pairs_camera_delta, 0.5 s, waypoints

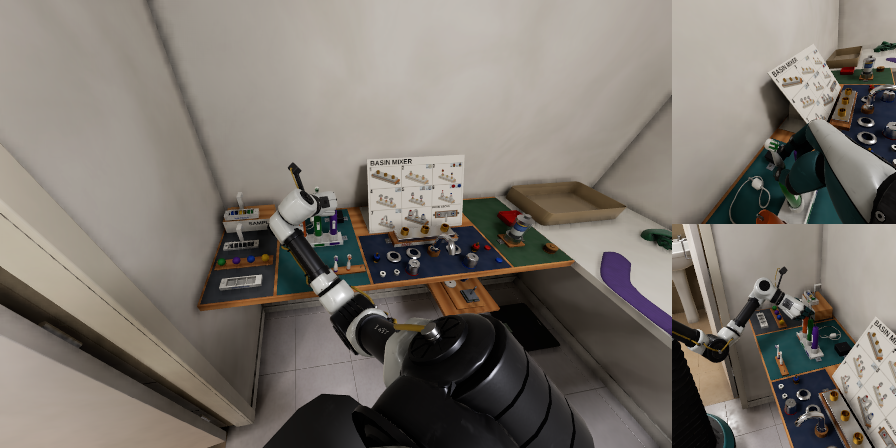R -61 -76 780, -30 4 95, 92 -23 30, 0, tips 16 36 124, 18 57 125, 6 45 63, -10 43 56, -22 42 51. Base. Head -44 39. Camera 636, 1 -77 -64

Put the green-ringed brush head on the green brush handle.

position x=-5 y=-3 z=+3 rotation rx=+0.3 ry=-0.1 rz=+0.1 thumb thumb_x=+5 thumb_y=+23 thumb_z=-10 index index_x=+2 index_y=-22 index_z=-11 middle middle_x=+0 middle_y=+0 middle_z=+0 ring ring_x=+0 ring_y=+0 ring_z=+0 little little_x=+1 little_y=+0 little_z=+1 | base forward=+0 left=+0 turn_left=+0.0 | head pan=+0.2 tilt=+0.0
